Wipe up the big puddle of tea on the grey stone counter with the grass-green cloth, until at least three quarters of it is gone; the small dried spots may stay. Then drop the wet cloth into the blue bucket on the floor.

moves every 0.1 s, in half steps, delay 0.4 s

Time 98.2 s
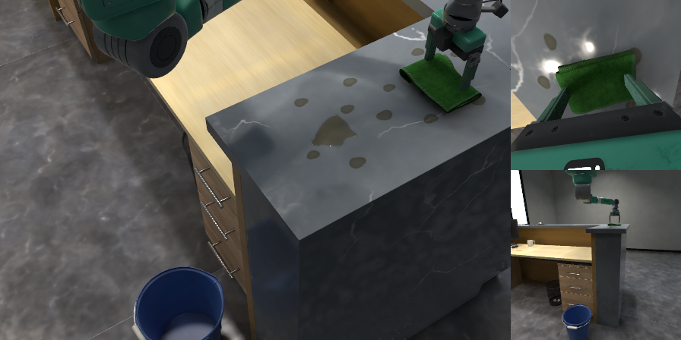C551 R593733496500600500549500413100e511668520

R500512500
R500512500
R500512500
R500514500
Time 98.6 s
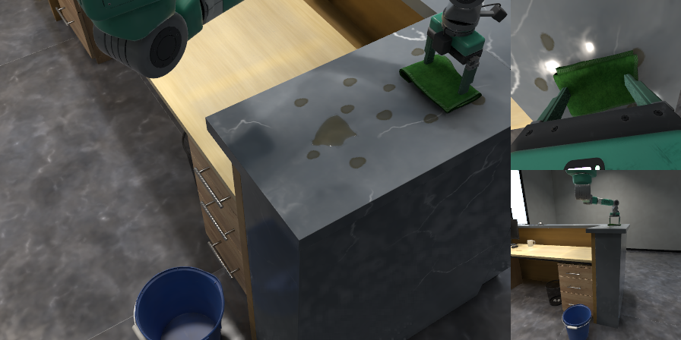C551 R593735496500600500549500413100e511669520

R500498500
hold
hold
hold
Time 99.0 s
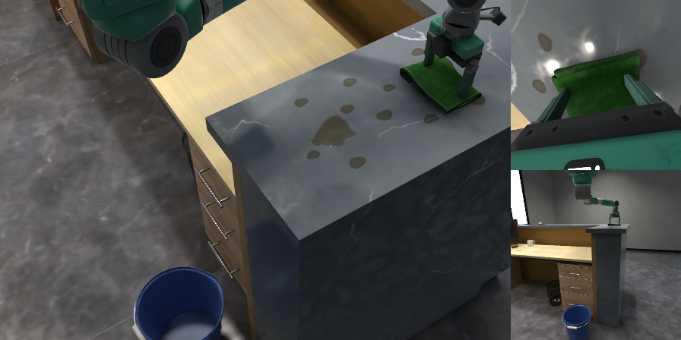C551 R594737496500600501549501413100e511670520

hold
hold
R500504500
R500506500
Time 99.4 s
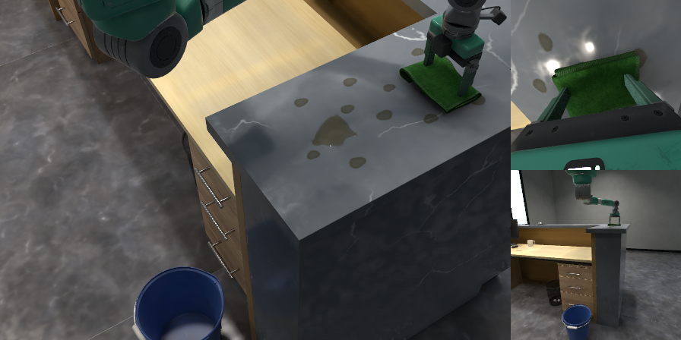C551 R593736496500600501549501413100e511670520

hold
hold
R500504500498500498490
R500504500498500498490
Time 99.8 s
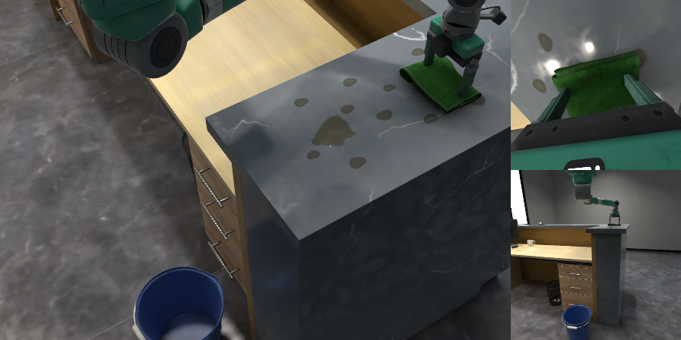C551 R593736496500600501549501413100e511670520

R500506500500500500490
R500506498500500500490
R500504498498500498490
R500504498498500498490
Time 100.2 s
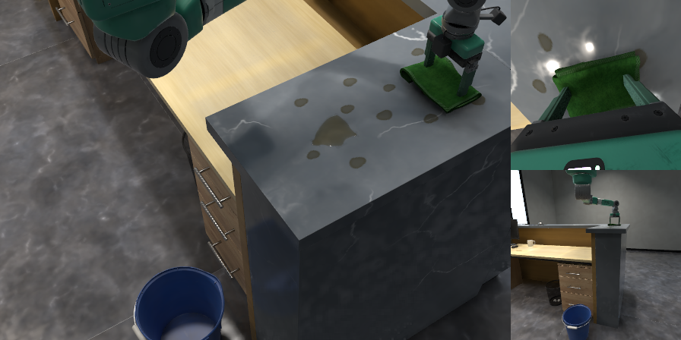C551 R593736496500600500549500413090e511670520

R500506498498500498490
R499506496498500498490
R498506498498500500490
R500506498498500500490
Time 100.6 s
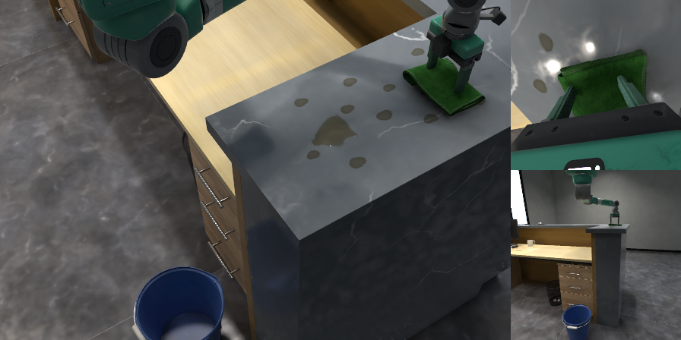C551 R594736496500600501549501413067e511670520

R500506498498500498490
R500506498498500498490
R500506498498500500490
R499506496498500500490
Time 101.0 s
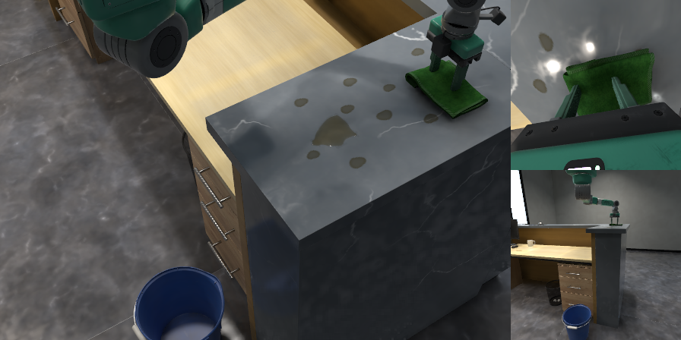C551 R593736496500600501549501413048e511670520

R499506496498500498490
R500506498498500498490
R500506498500500500490
R500506498500500500490
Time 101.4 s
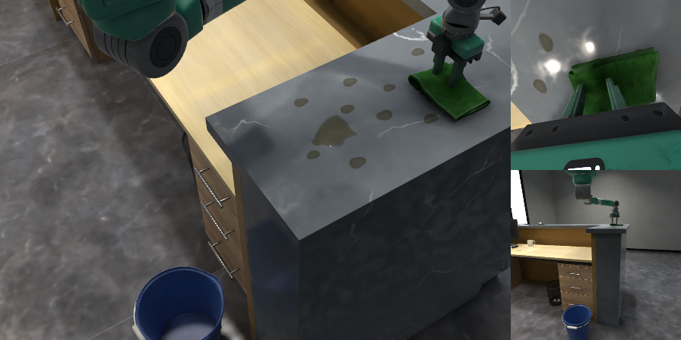C551 R593736496500600501549501413029e511670520

R500506498498500500490
R498506498498500500492
R500506498500500500493
R500508498500500500494
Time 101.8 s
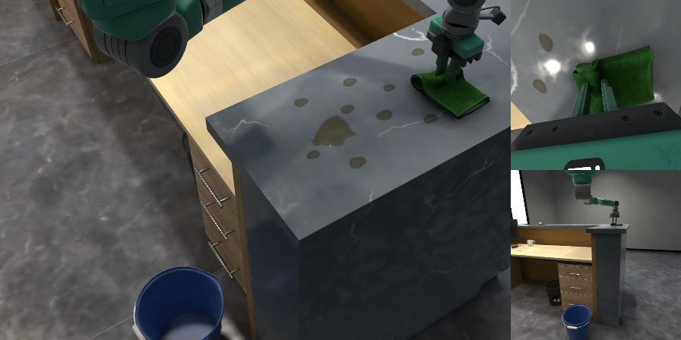C551 R594736496500600501549501413016e511670520

R498506498498500500494
R498506498498500500494
hold
R500506498500500500500
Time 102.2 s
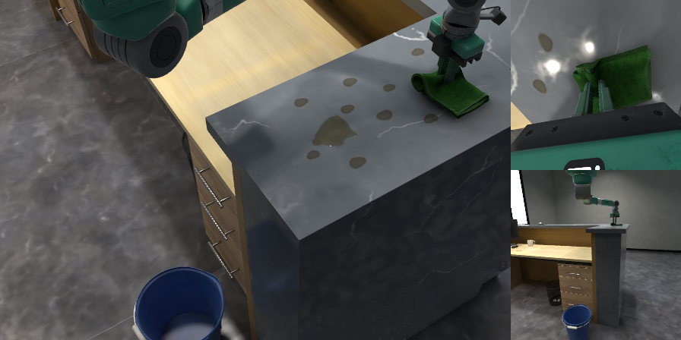C551 R594736496500600501549501413011e511670520

hold
R498502500
R495480505
R489458515
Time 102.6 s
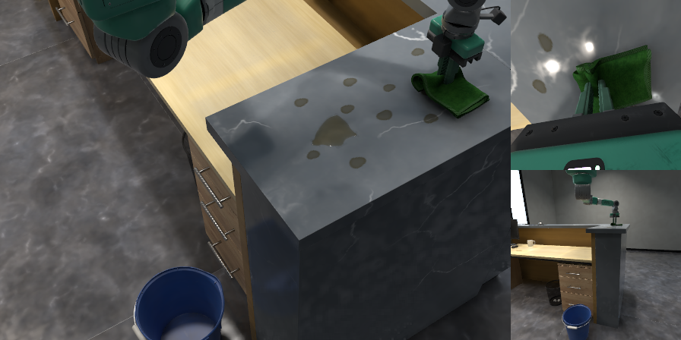C551 R594736496500600500549500413011e511670520

R481456533
R477470544
R483486533
R492496512
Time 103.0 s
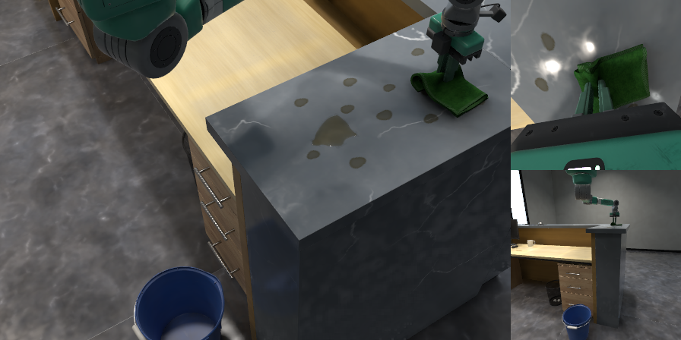C551 R592731498500600500549500413011e510668521

hold
hold
hold
hold
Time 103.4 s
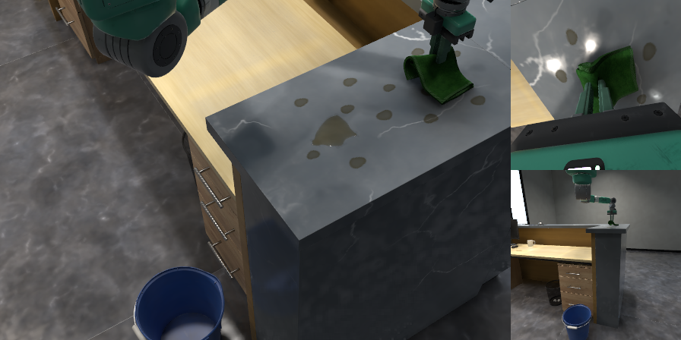C551 R589728503500600500549500413011e506665525

B496500500
B485500500
B469499500
B455499499
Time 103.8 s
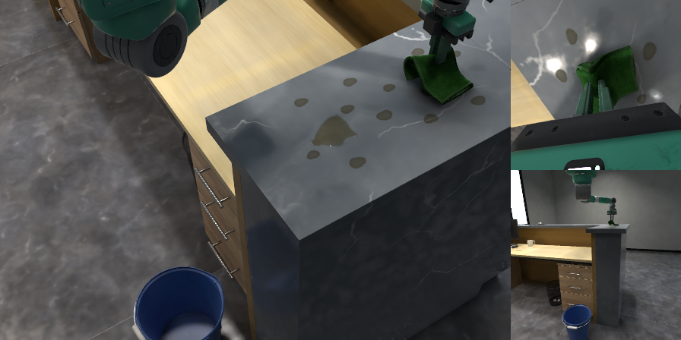C551 R589728503500600500549500413011e506665525

B445499499
B440498499
B439498499
B443499499
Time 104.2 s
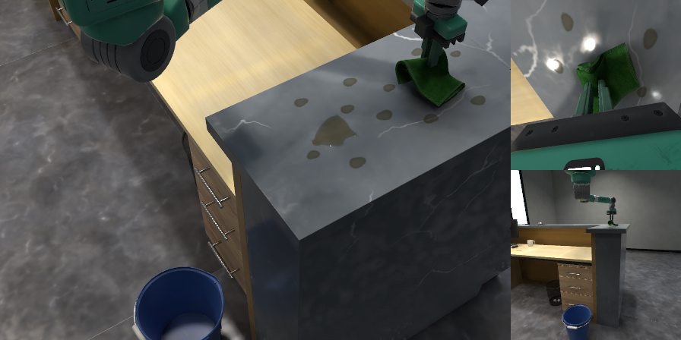C551 R580728498500600500549500413011e496665519

B450499499
B463499500
B478499500
hold
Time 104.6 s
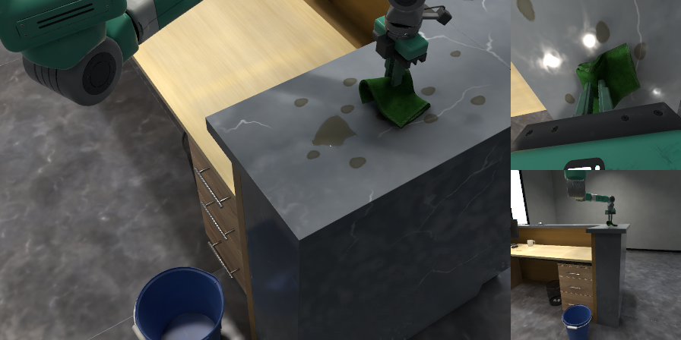C551 R558728485500600500548500412011e475665507

hold
R502498502
hold
hold
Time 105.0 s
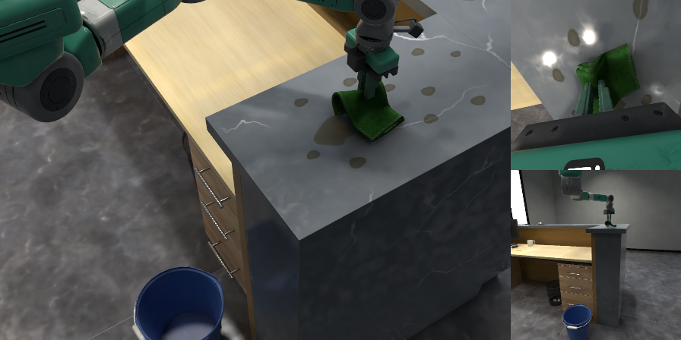C551 R549728479500600500548500412011e465665501

hold
R483522498
R466544495
R459548493
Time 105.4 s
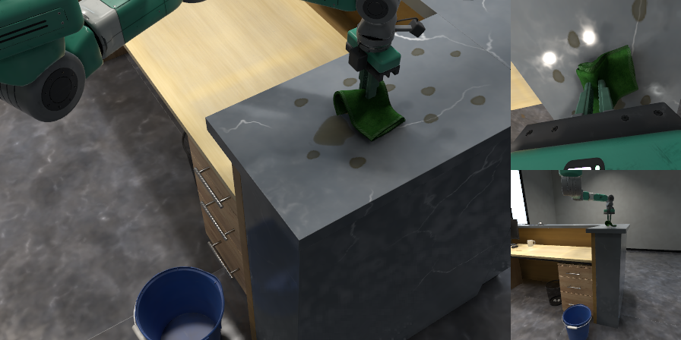C551 R550728479500600500548500412011e466665501

R466532487
R462516476
R449508466
R442506462
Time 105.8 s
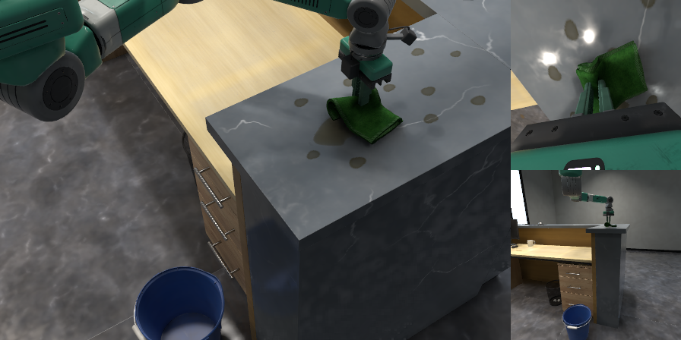C551 R544735478500600500548500412011e462668504

R442506462
R442506460
R440506460
R442506460
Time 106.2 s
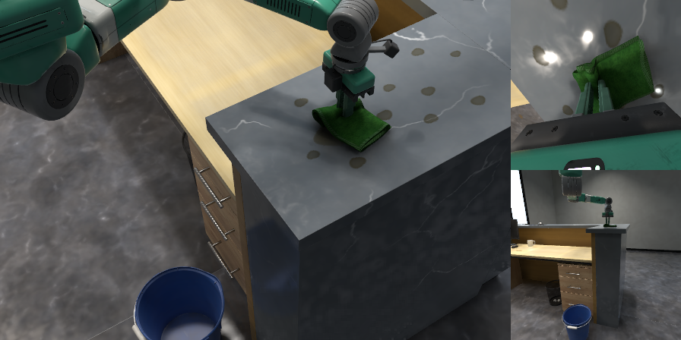C551 R535736472501600501548500412011e457668508

R442506462
R442506462
R442506460
R442506460
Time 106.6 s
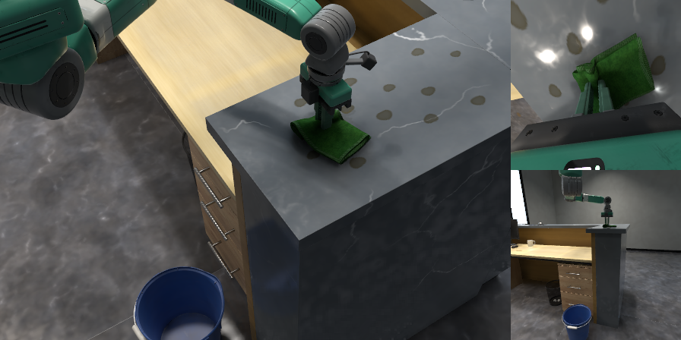C551 R524736464501600501548500412011e452667511

R445502463e488508509
R459480472
R476450483
R490418494
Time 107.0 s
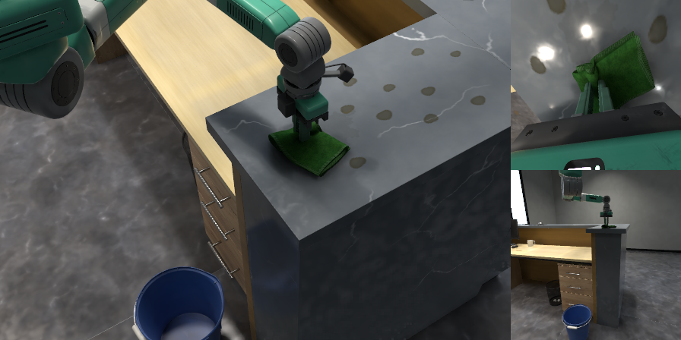C551 R511736456501600501548500412011e448666513

R495400497
R498402498
R500416500
R500450500
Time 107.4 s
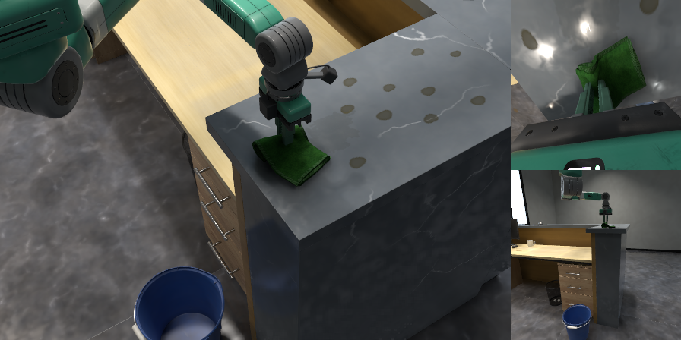C551 R506724453500600500548500412011e446662514

hold
hold
hold
hold
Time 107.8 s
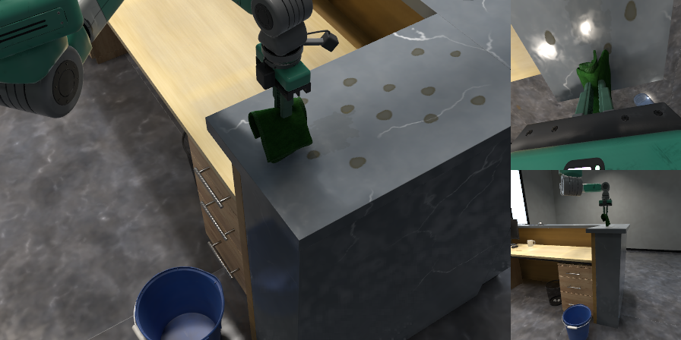C551 R506710452500600500548500412011e445653514

hold
R502500502
hold
hold
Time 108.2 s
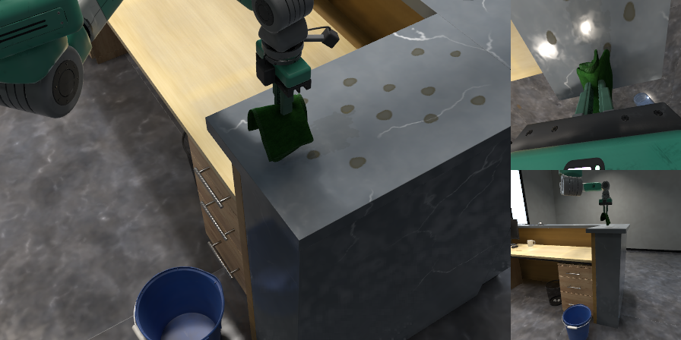C551 R506710452500600500548500412011e445653513

hold
hold
hold
hold
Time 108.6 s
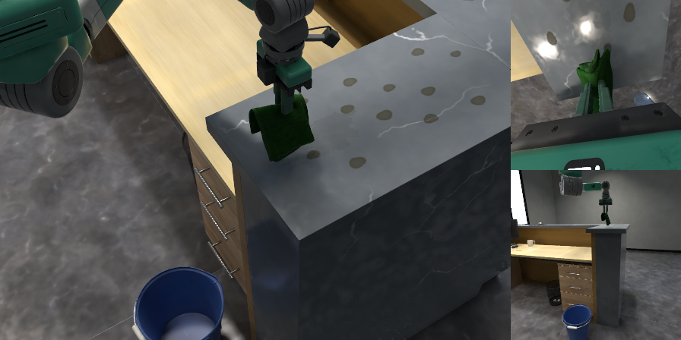C551 R506710453500600500548500412011e445653513

hold
hold
hold
hold
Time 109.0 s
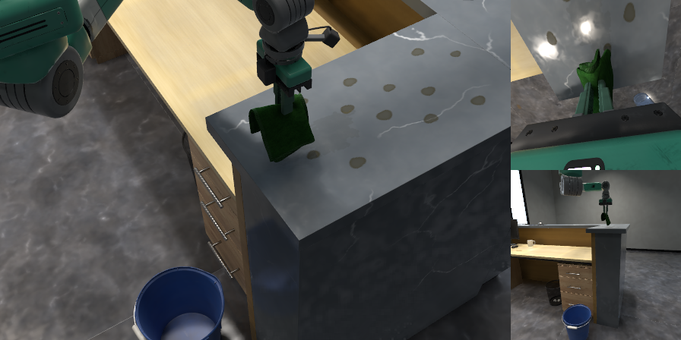C551 R506710453500600500548500412011e445653513

hold
hold
hold
hold
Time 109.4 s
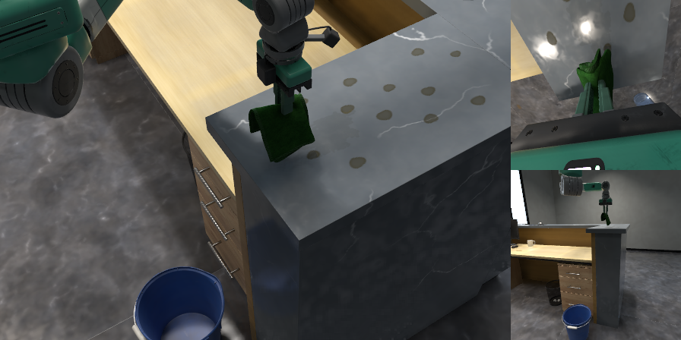C551 R506710453500600500548500412011e445653513

hold
hold
hold
hold
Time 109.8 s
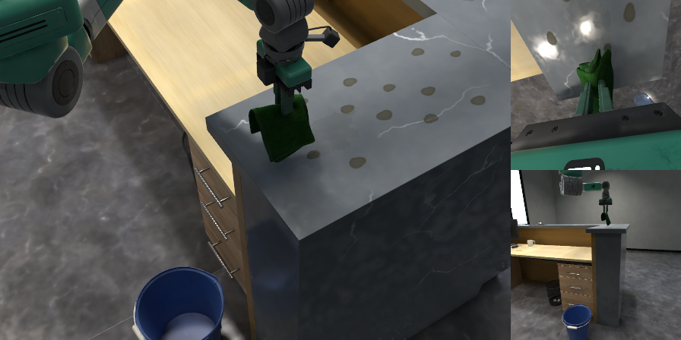C551 R506710453500600500548500412011e445653513

hold
hold
hold
hold
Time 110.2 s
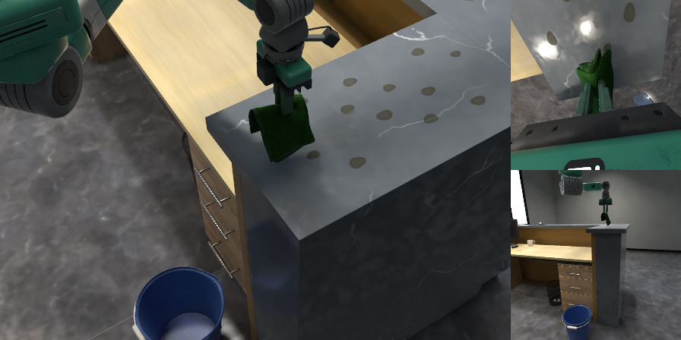C551 R506710453500600500548500412011e445653513

hold
hold
hold
hold
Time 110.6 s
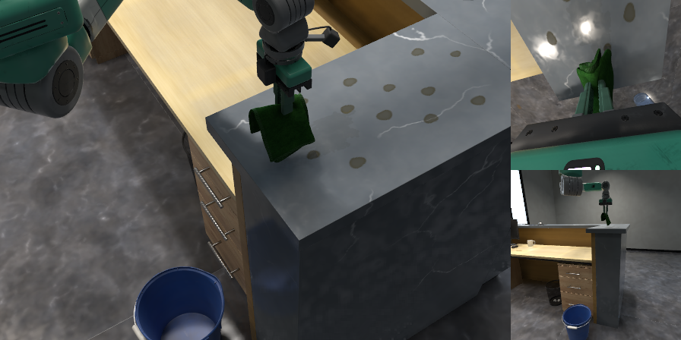C551 R506710453500600500548500412011e445653513

B493500500
B479500500
B462499500
B449498501
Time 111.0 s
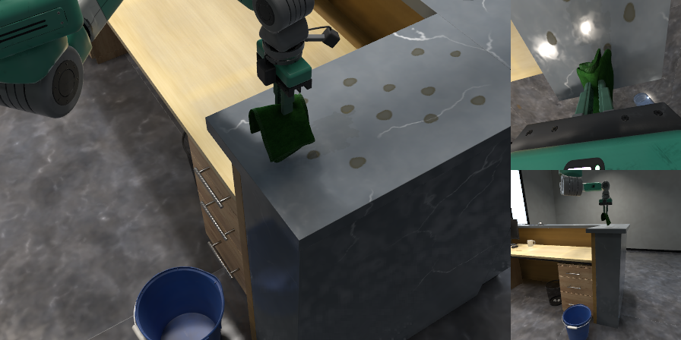C551 R506710453500600500548500412011e445653513

B443498501
B444499501
B451499500
B463499500
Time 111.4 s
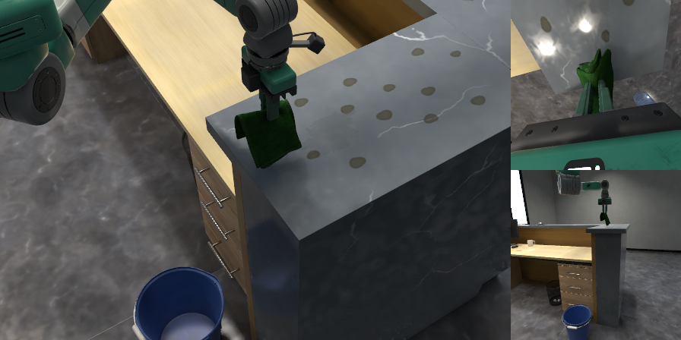C551 R492710444500600500548500413011e433653507

B479499500
hold
hold
hold
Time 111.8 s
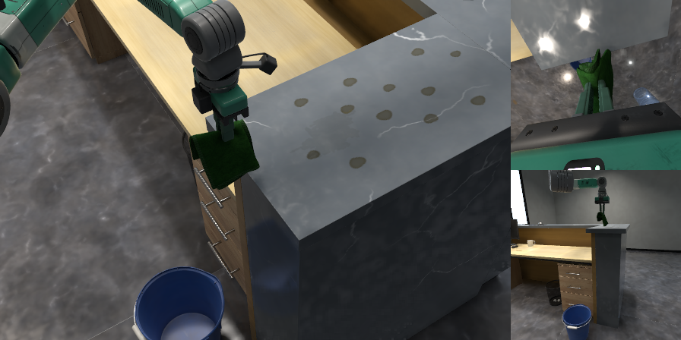C551 R477710435500600500548500413011e415653496

hold
hold
hold
hold
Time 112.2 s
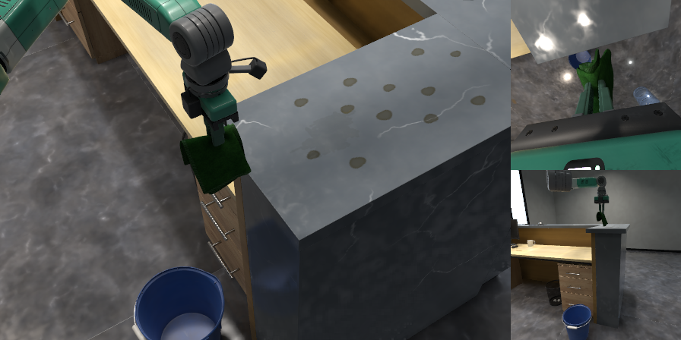C551 R476710435500600500549500413011e414653495

hold
hold
hold
hold
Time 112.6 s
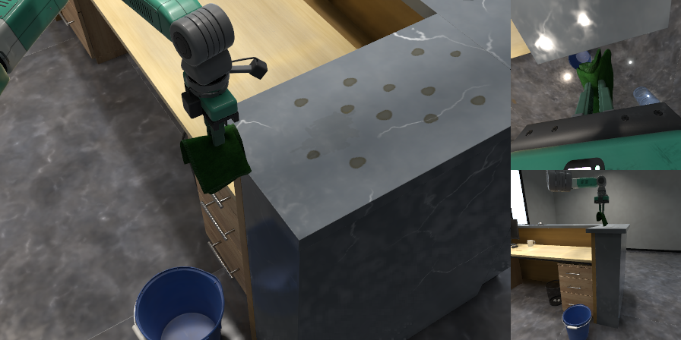C551 R476710435500600500548500413011e414653495

hold
hold
hold
hold
